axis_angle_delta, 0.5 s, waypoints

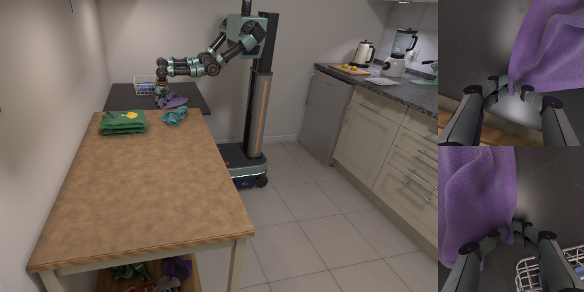R 614 -113 -20, 7 4 -100, 97 -22 6, 7, tips 0 -15 146, 12 8 147, -12 12 148. L 632 100 -21, 7 -4 -100, -95 -30 -6, 6, tips 0 13 146, 12 -10 147, -12 -11 147. Base. Camera 723 1762 632, -26 -83 -50, -96 27 5

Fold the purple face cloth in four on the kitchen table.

right position: 0.1 0.0 -0.4; rotation: -0.86 -0.51 0.08 0.2; gripper: 0.0; thumb: 0.0 0.4 -0.3; index: 0.0 -0.9 -0.3; middle: 0.0 -1.1 -0.3
left position: 0.1 0.1 -0.4; rotation: 1.00 0.02 0.09 0.2; gripper: 0.0; thumb: 0.0 -0.8 -0.2; index: 0.0 1.2 -0.3; middle: 0.0 1.0 -0.2
base: -0.1 0.0 0.0
